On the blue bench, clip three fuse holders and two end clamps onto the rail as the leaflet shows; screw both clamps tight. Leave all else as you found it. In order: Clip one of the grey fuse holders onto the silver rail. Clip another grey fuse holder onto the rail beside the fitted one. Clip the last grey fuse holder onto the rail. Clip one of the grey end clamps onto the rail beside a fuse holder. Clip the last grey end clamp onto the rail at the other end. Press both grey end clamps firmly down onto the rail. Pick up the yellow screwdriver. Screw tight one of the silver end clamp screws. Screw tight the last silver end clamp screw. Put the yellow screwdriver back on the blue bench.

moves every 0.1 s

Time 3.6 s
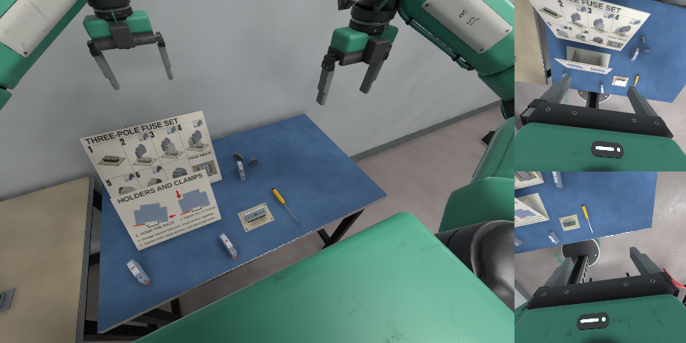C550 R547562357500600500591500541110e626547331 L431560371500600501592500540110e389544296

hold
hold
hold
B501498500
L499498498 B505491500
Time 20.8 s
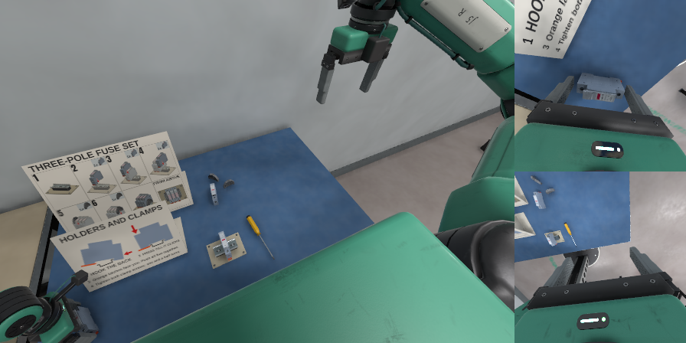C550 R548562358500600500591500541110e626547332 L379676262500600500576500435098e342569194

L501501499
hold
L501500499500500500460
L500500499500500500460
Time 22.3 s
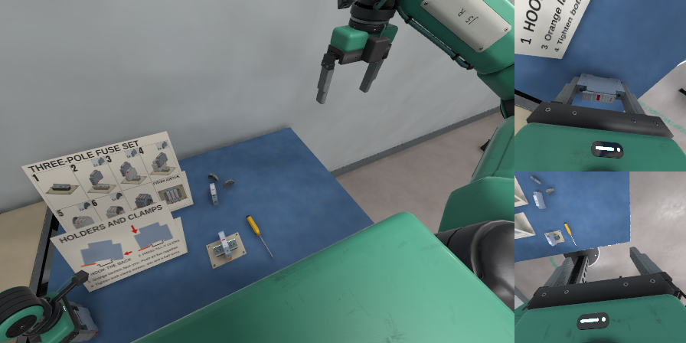C550 R548562358500600500591500541110e626547332 L379675262500600500576500435078e342569194

L509476504500501500500
L518469510500503499500
L533474519499505498500
L546483526497507498500e495509549
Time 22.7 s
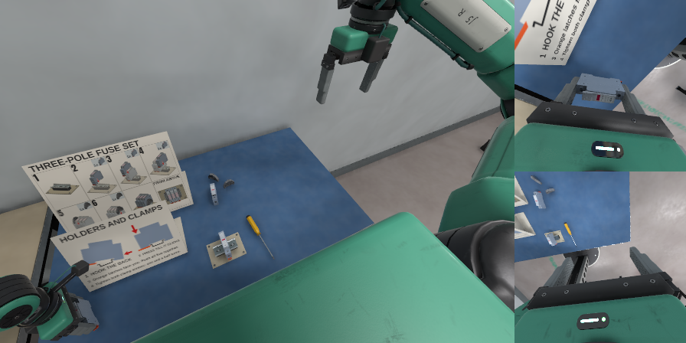C550 R548562358500600500591500541110e626547332 L387664267501600499573498432078e342568197

L552487530497507498500e498513562
L553488530497507497500e502513563
L553488530498508497500e507513565
L552487529498508497500e512512565
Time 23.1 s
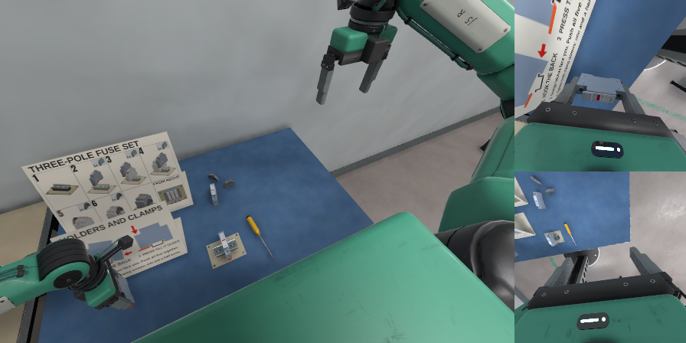C550 R548562358500600500591500541110e626547331 L410660280504600494564493424078e342574224

L552487529497507497500e517511566
L552488529497507498500e522510566
L552488529498507498500e527509563
L552488529498507498500e530506560
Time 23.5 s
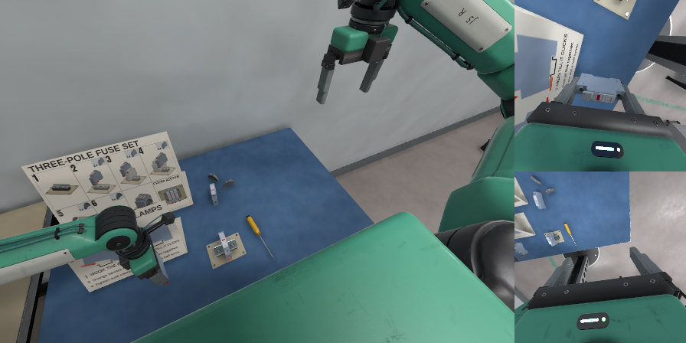C550 R548562358500600500591500541110e626547331 L430655291506599490557488418078e351578252

L551487529497507498500e534503558
L551487529497507498500
L551488528498507498500
L548491526498507498500
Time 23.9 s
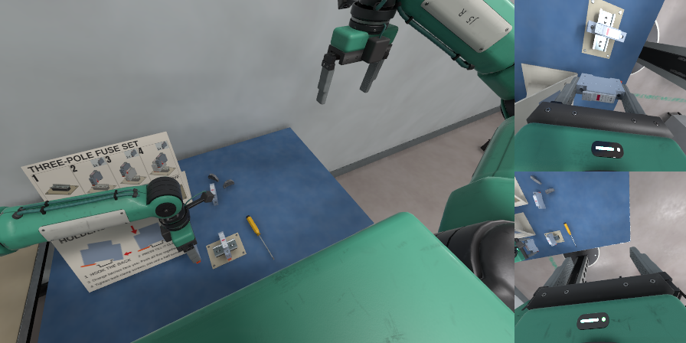C550 R548562358500600500591500541110e626547331 L455649306508598484546482413078e367579276

L534500519498505498500
L519509510499503499500
L507510503
L501506499
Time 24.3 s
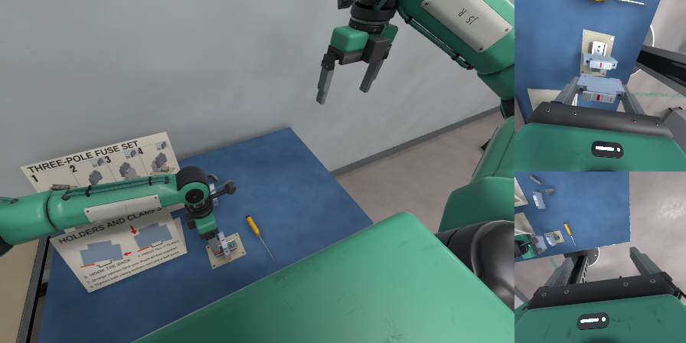C550 R547562358500600500591500541110e625547331 L465651311508598481541479411078e376583284

L498503498
L499501499
hold
hold
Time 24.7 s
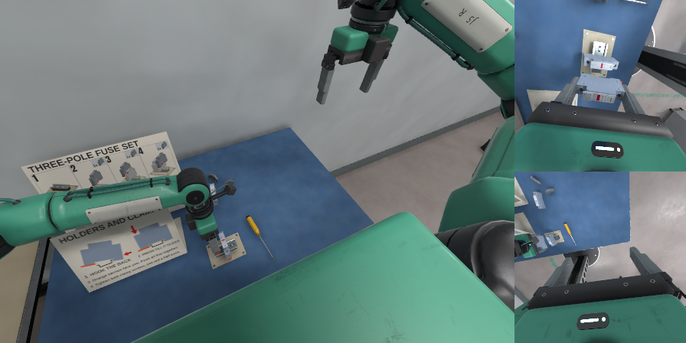C550 R547562358500600500591500541110e626547331 L465652312508598481541480411078e377583284

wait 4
L499499498
hold
L499499498
hold
hold
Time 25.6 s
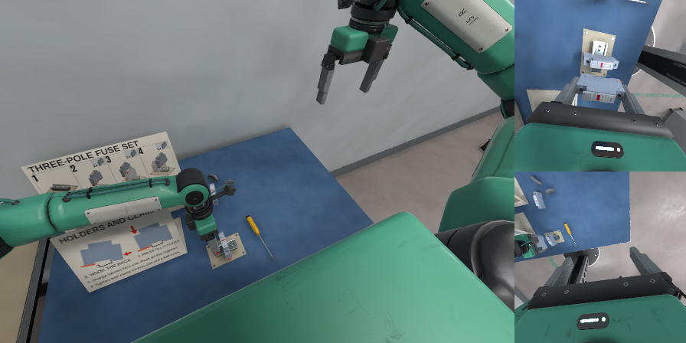C550 R547562358500600500591500541110e626547331 L465652311508598481541480411078e376583284

L500503500
L501508501499500500500
L502518501e507508503
L502527500e508512502
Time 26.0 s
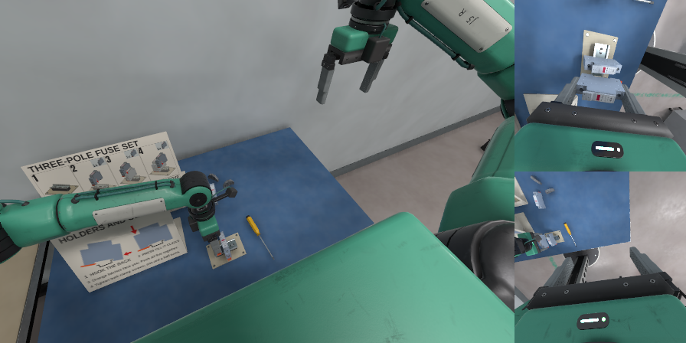C550 R547562358500600500591500541110e626547331 L465656312508598480541479411078e378585284

L502529500
L501526499
L500520499
L501513499
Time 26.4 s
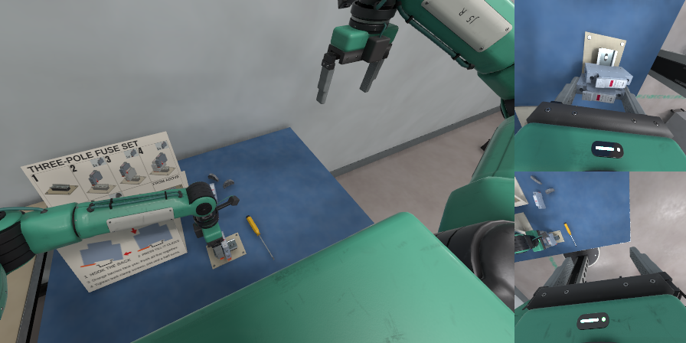C550 R547562358500600500591500541110e625547331 L466669313508598480541479411078e380591284

L502506497
L502502495
L502501495
L501501495
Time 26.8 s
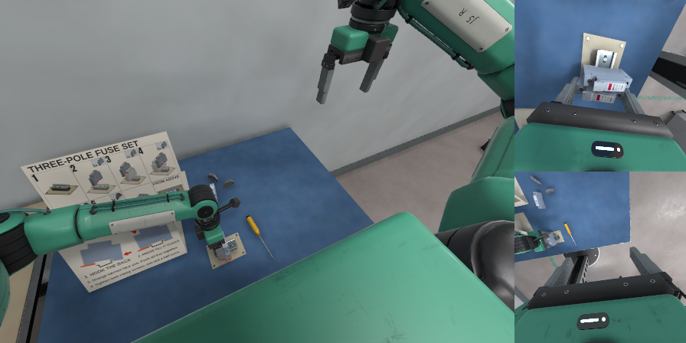C550 R547562358500600500591500541110e625547331 L467670312508598481541480411078e381592284

L501502495503500502500
L501503495507500504500
L501503495509501504500
L500504496509501504500
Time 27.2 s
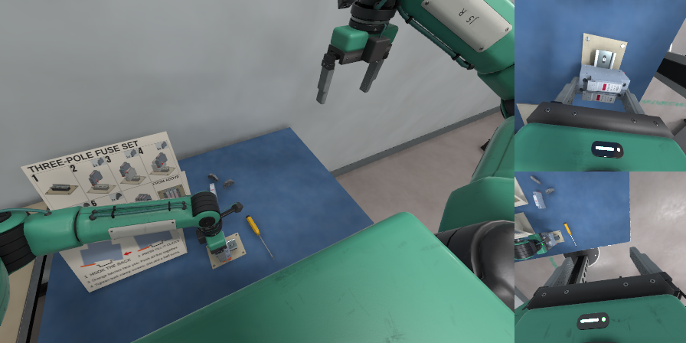C550 R547562358500600500591500541110e625547331 L467670311503600493542492409078e381591284

L499504497508500504500
L499504497507500504500
L499502498503500502500
L499500498499500500500
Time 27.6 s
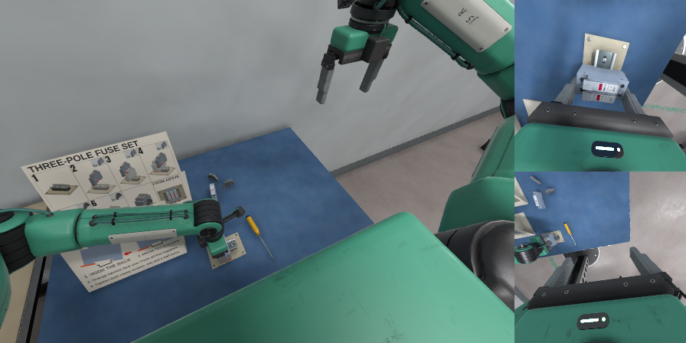C550 R547562358500600500591500541110e625547331 L467670311499600500542500409078e382591285

L499498499
L499497499
L499496499
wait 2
L499498499
L499499499500500500515
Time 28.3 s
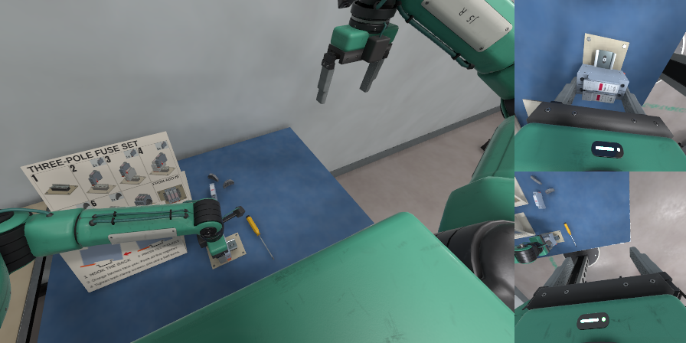C550 R547562358500600500591500541110e625547331 L467670311500600499542500409078e382591284

hold
hold
hold
L500499499
L500493499e501493503
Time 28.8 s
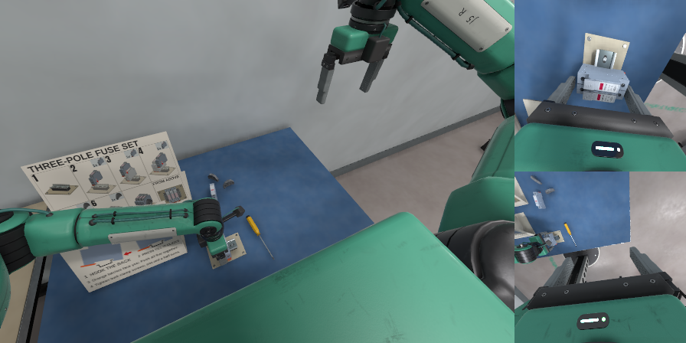C550 R547562358500600500591500541110e625547331 L467670311499600499542499409093e382591285

L499486499
L499475501
L499467504500497500505
L498473509500486501500
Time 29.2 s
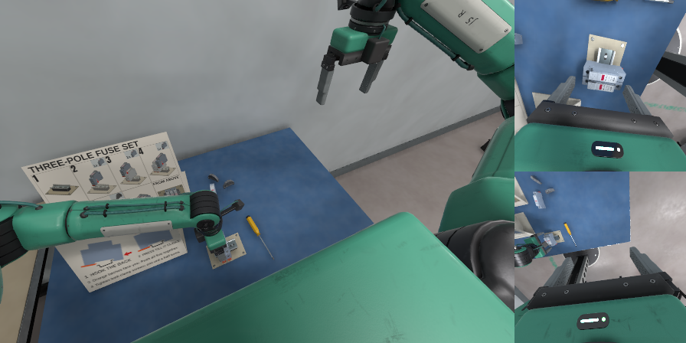C550 R547562358500600500591500541110e626547331 L467661312499600499543500410098e380586286

L496485514500473500500
L495494518500467500500
L494498521500465500500e502505500
L494499522501464501500
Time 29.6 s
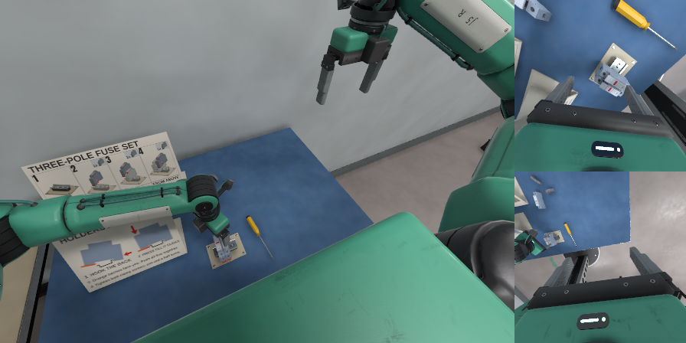C550 R547562358500600500591500541110e626547331 L465657320500600499579499438098e380587286

L494499522501464501500
L494499521501465500500
L494499522501465500500
L494499522501465500500e505504502
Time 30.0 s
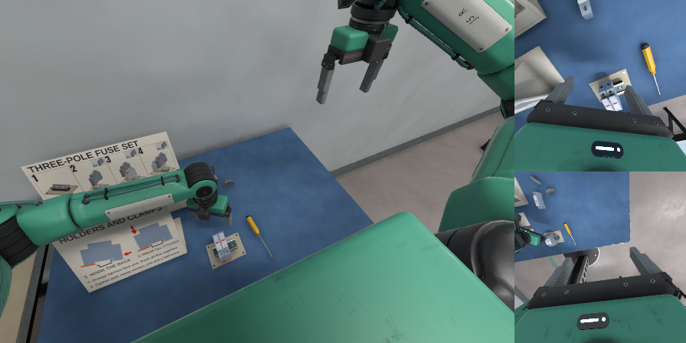C550 R547562358500600500591500541110e625547331 L463656330500600499599500488098e382590285

L494499522501465500500
L494499522501465500500
L494499521500464500500
L494498522500465501500
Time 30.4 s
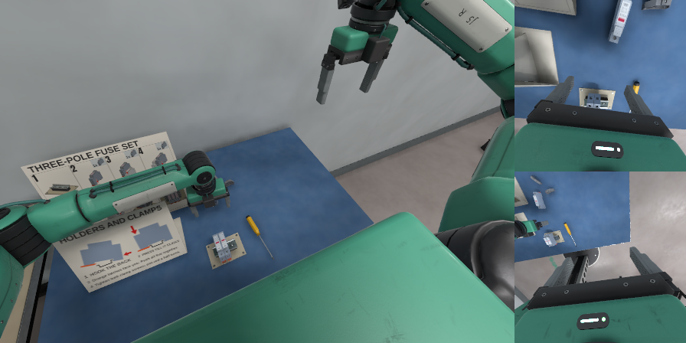C550 R547562358500600500591500541110e625547331 L460656340501600499591500541098e384592286

L494499522501465501500
L494499522501465500500e509504504
L494499522501464500500e510503505
L494499521501465501500e511503506
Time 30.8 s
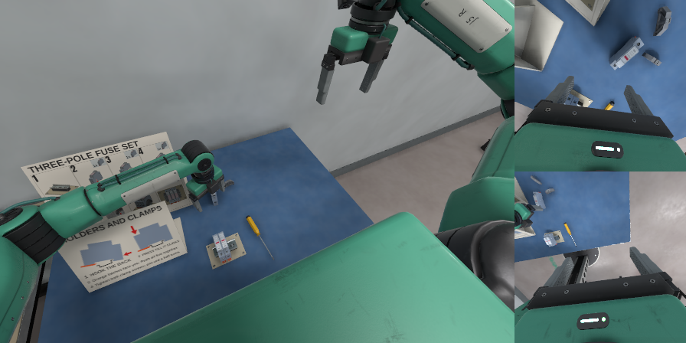C550 R547562358500600500591500541110e626547331 L458656350501600499558500582098e388595288

L494499521501465501500e512504506
L494499522501465500500e513504506
L495499522501465500500e514504506
L494501519501465501500e514504506
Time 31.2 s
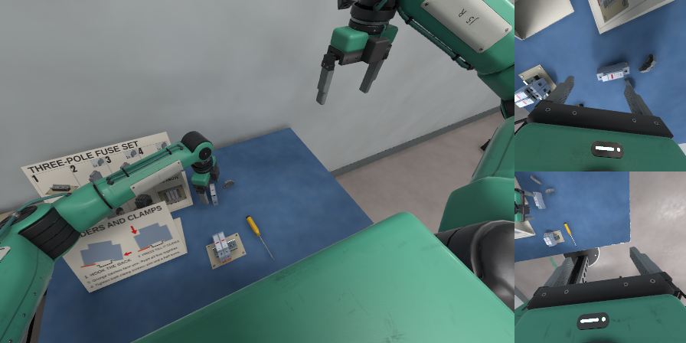C550 R547562358500600500591500541110e626547331 L455656360500600500508500600098e393596290

L495503516501467501500e513505505
L496508513501478500500e512505505
L498512508500489500500
L498511503
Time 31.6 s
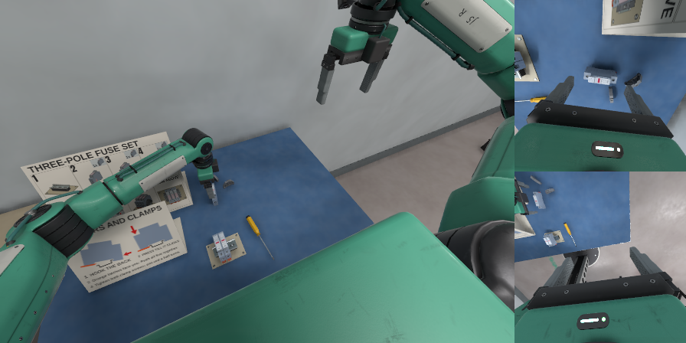C550 R547562357500600500591500541110e625547331 L454660366500600499473501596098e398598292

L499507500
L500503499
hold
hold
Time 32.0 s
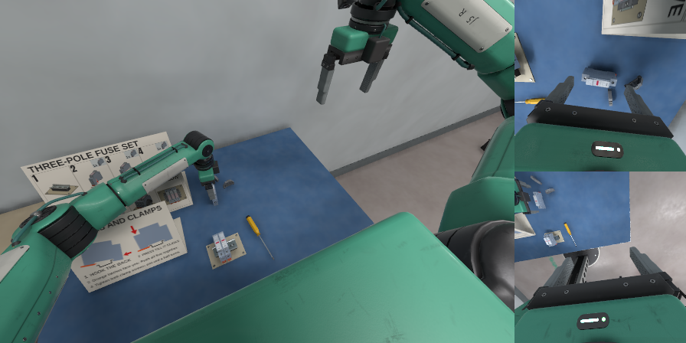C550 R547562357500600500591500541110e625547331 L454662367500600499473501596098e399599291

L499499499
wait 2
L500509498
L500519497501499500500
L500526497
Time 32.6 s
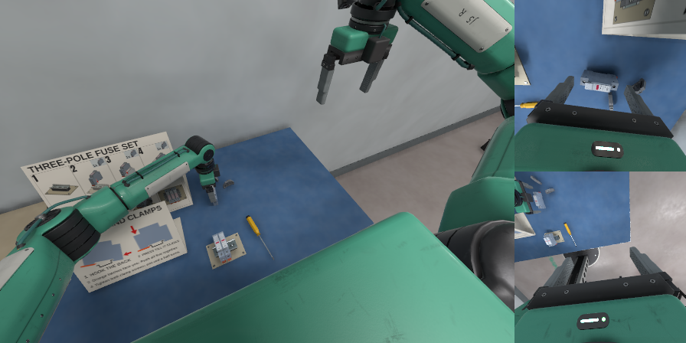C550 R547562357500600500591500541110e625547331 L454668366500600500472500596098e399601291

L500527498
L499521499
L499513498
hold
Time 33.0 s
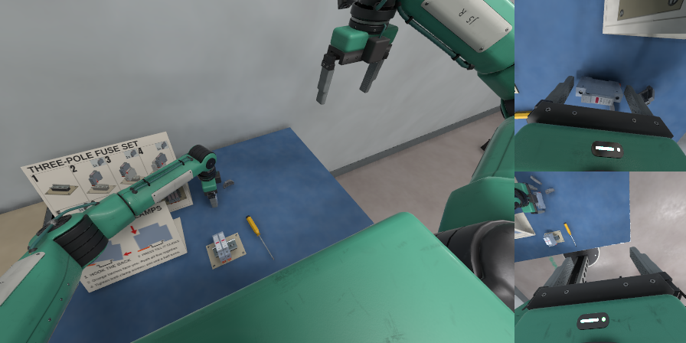C550 R547562357500600500591500541110e625547331 L454676366500600500472500596098e402605289

hold
L499499499500500500460
L499499499500500500460
L500499499500500500460
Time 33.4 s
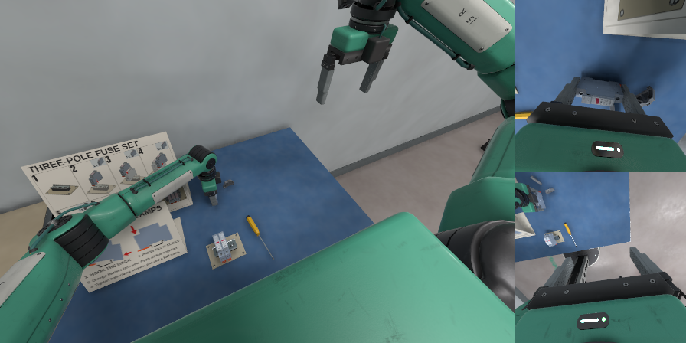C550 R547562357500600500591500541110e625547331 L453676366500600500472500596078e402606289

L500499499500500500490
L500499498500500500490
L500499498500500500490
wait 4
L499493499
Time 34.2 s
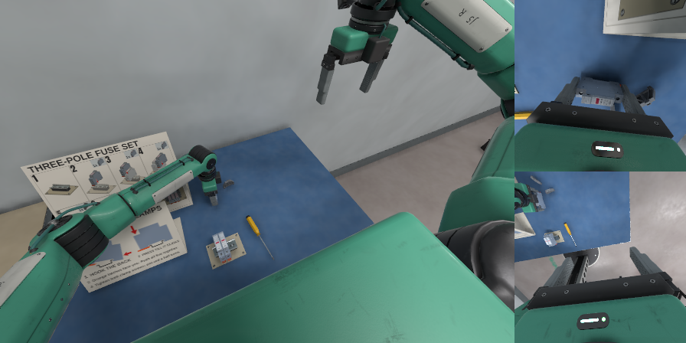C550 R547562357500600500591500541110e625547331 L454676366500600500472500596078e402606289

L500486498e497492503
L501477495500504500500
L503472492501509500500
L505477488501520499500
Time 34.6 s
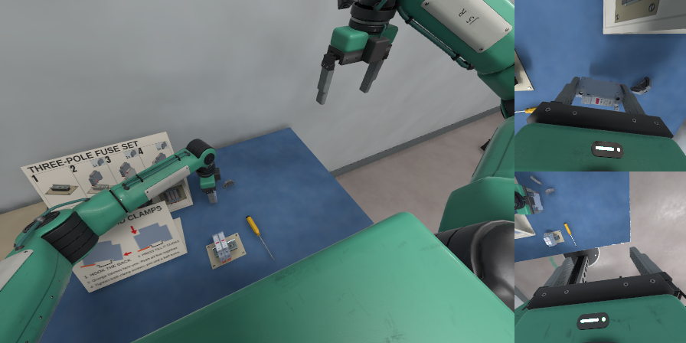C550 R547562357500600500591500541110e625547331 L455666364500600501482499598078e398602290

L507484485502530499500
L507490482502533500500e488492498
L509491481502534500500e489491499
L509491480501535499500e489491498
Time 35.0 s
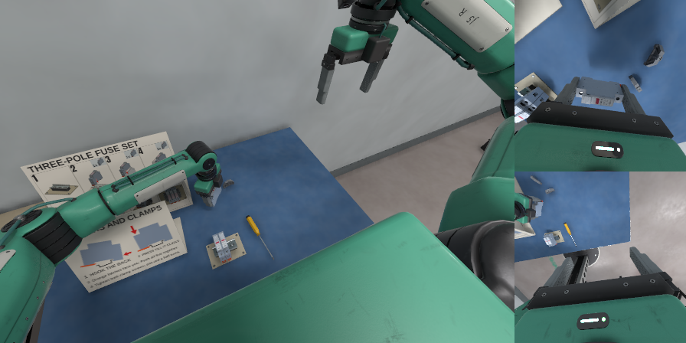C550 R547562357500600500591500541110e625547331 L458662358501600504526496597078e393598289

L509491480501534498500
L509491480502534498500
L510491480502535498500
L509491480501535498500
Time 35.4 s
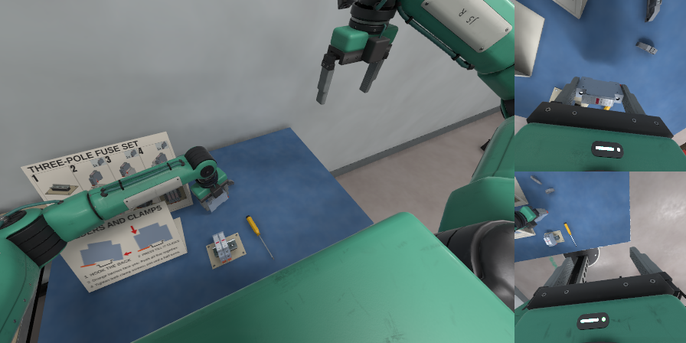C550 R547562358500600500591500541110e626547331 L463659349506600505575492565078e388596287

L509491479501534498500e492491499
L510491479501534497500e493490500
L509492479500534497500
L509491479500534498500
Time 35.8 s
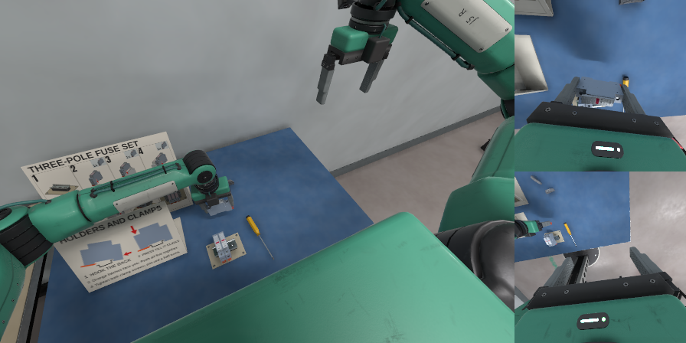C550 R547562358500600500591500541110e625547331 L467655340511599502597489519078e384592286

L510491479500534498500
L509491479499534497500
L509491478499535497500
L509491478499535497500e500491504
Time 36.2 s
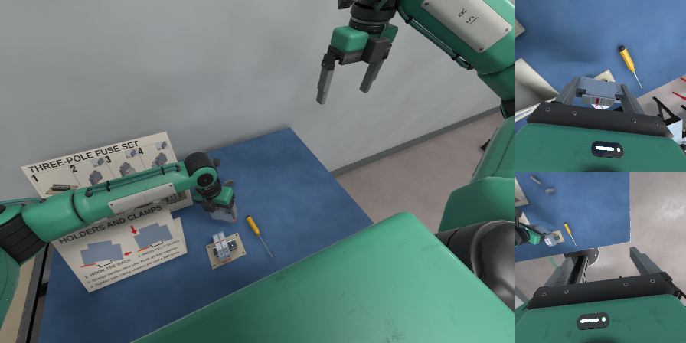C550 R547562358500600500591500541110e625547331 L471652331514599495594485468078e383590286

L509491478499534498500
L508491478498534498500
L508492479498535498500
L507494480498534498500
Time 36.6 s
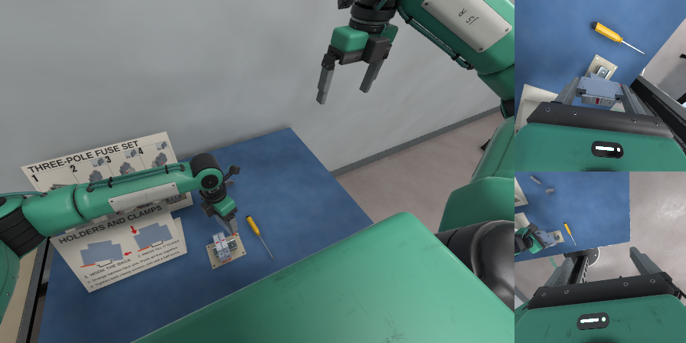C550 R547562358500600500591500541110e625547331 L475649322512598486565482426078e385587289

L506496482498532498500
L504502486499522499500
L503508490499512500500e505501503
L501509494e503502501
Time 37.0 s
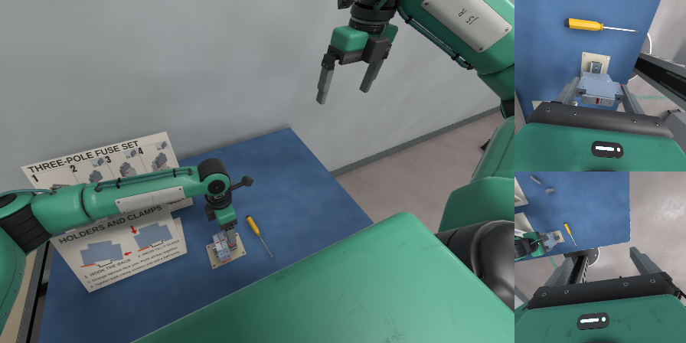C550 R547562358500600500591500541110e625547331 L477651317508598481541479411078e387586291

L500505498e501502500
L499503499
hold
hold
hold
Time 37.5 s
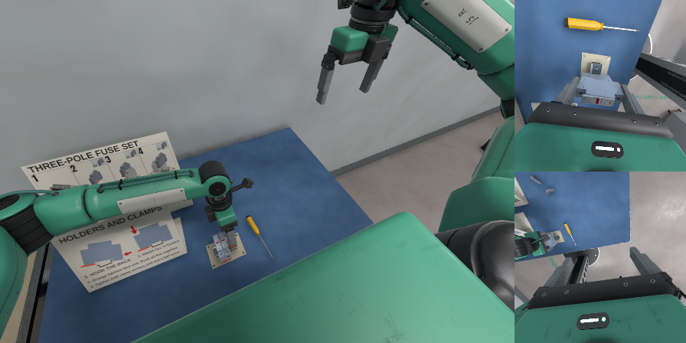C550 R547562358500600500591500541110e625547331 L477652317508598481541479411078e387587291

L500503499
L501509499501500499500
L501519499
L500527499
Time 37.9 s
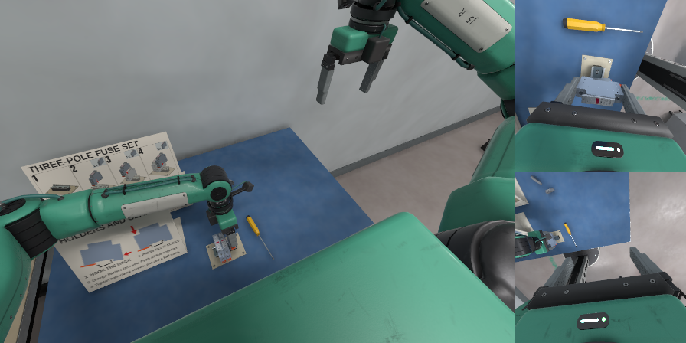C550 R547562358500600500591500541110e625547331 L477657317509598482541480411078e388590290

L499530499
L499528499
L498522498
L498513497
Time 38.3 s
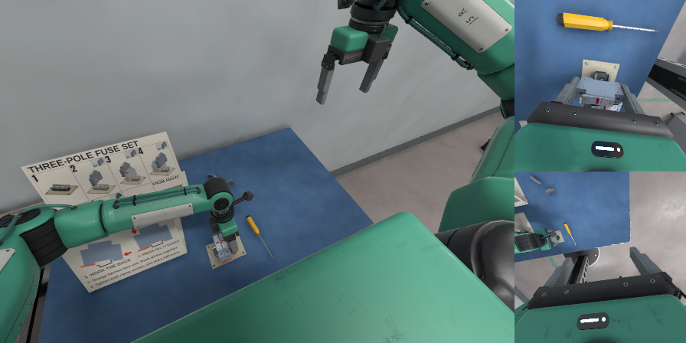C550 R547562358500600500591500541110e625547331 L477669317509598482541480411078e390596288

L499507496
L501503495
L501503493
L502503493500500500500
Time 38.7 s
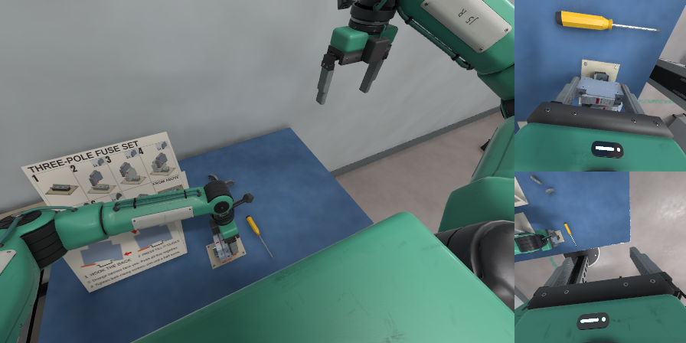C550 R547562358500600500591500541110e625547331 L477670317509598483541481411078e389597287

L501504494503500501500e502499502
L501504494506500503500
L501505494508500504500
L501506495509500504500
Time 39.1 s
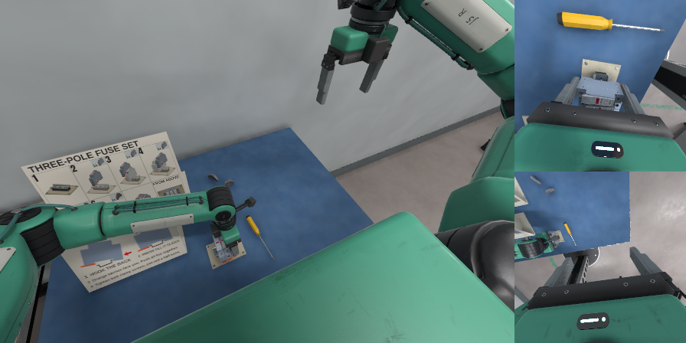C550 R547562358500600500591500541110e625547331 L477670316504600494542493410078e389595289

L500507495509500504500
L500508495507500504500
L500508496
L500507497500500500500
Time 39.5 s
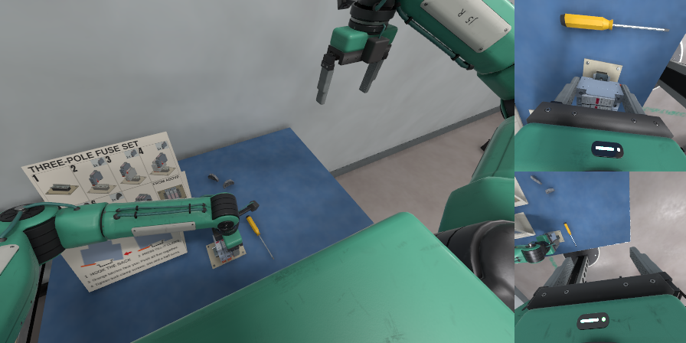C550 R547562358500600500591500541110e625547331 L478669316500600501542501409078e390594290

L499505497
L499503497
hold
hold
L499500497
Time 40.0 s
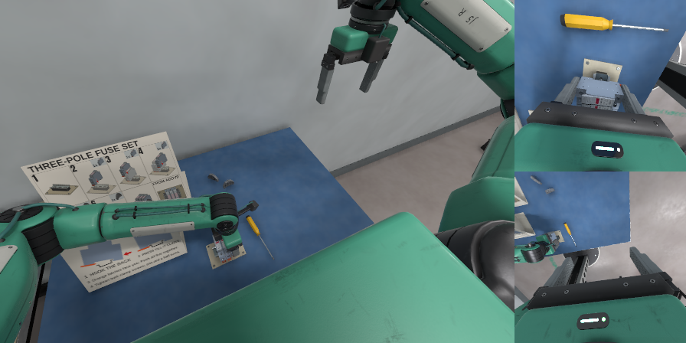C550 R547562358500600500591500541110e625547331 L478669316501600501542501409078e390594289

L499498497
L500497498
L500497499
L500498499
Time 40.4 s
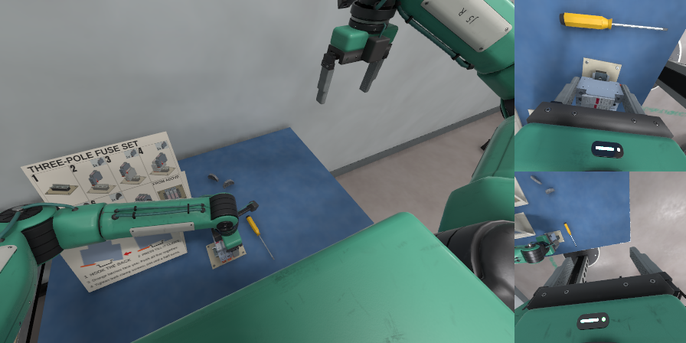C550 R547562358500600500591500541110e625547331 L478669315500600501542501409078e390594289

hold
hold
L500499499498500499500
L500500499496500498500
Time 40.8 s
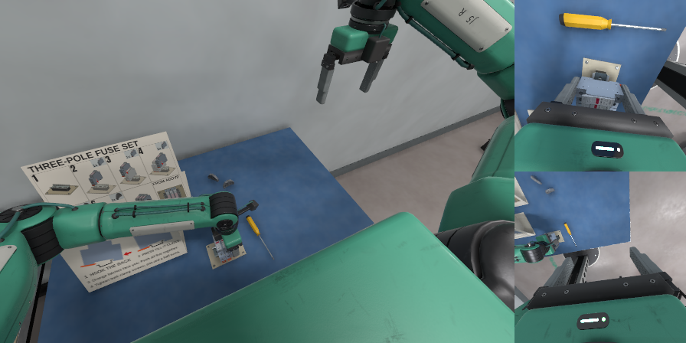C550 R547562358500600500591500541110e625547331 L478669315501600499542499409078e390594289

L499501500493500496500
L498502500490500495500
L498503501490500495500
L498504502491500496500
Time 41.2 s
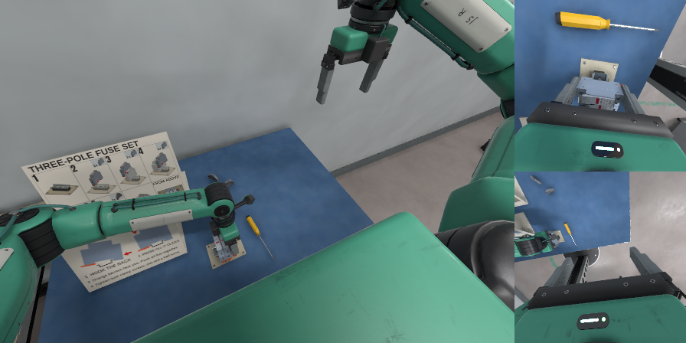C550 R547562358500600500591500541110e625547331 L477669316508599486541484410078e389595288

L498501503494500498500
L499495503
L500482502
L501474500e498485506
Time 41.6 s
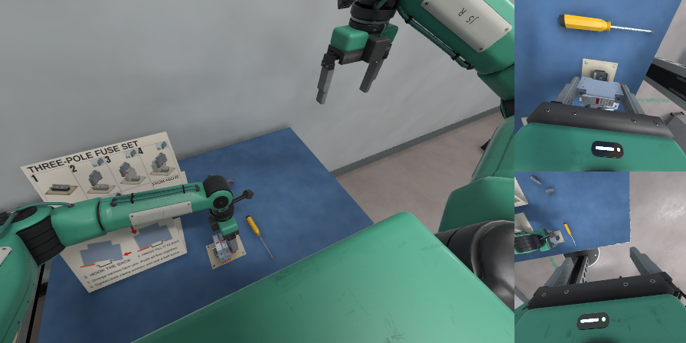C550 R547562358500600500591500541110e625547331 L477665317509598482541480411078e389595288

L501469499e498483506
L501470499e498485505
L501477500
L500486500
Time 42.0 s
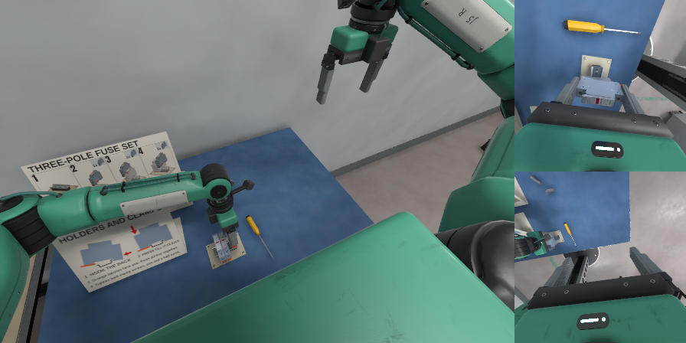C550 R547562358500600500591500541110e625547331 L478654318509598482541480411078e388588291

L500492499
hold
hold
hold
L499504499
